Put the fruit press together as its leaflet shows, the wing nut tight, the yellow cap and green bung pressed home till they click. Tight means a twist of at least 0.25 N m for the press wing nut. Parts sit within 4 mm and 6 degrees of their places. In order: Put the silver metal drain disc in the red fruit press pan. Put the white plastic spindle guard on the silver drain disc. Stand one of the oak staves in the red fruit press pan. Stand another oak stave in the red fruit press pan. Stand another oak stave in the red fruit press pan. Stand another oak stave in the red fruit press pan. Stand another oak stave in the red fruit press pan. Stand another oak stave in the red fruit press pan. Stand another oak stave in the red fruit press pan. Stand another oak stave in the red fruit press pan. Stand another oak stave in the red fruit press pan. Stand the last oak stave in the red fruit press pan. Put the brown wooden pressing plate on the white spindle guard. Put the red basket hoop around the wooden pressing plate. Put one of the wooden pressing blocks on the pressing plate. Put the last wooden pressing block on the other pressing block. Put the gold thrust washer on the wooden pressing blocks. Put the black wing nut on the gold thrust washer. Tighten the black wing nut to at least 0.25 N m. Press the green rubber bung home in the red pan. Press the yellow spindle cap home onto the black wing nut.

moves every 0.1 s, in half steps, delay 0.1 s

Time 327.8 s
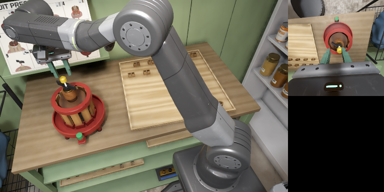C549 R423627392500600500403500476036e499554346

R577476432
R576480433
R573482439
R561486448
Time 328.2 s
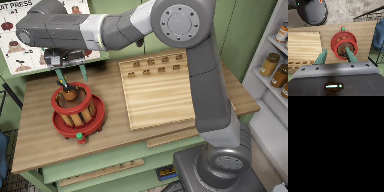C549 R439622377500600500403500476060e517543337

R540492468
R518496485
hold
hold
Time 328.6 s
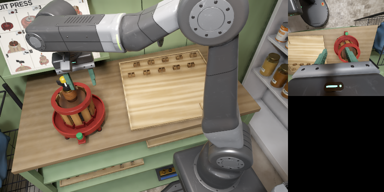C549 R446621371500600500403500476060e527539332

hold
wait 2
R503500502
hold
hold
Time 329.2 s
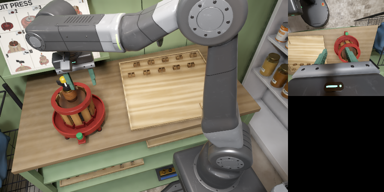C549 R446621371500600500403500476060e527539332

hold
hold
hold
hold
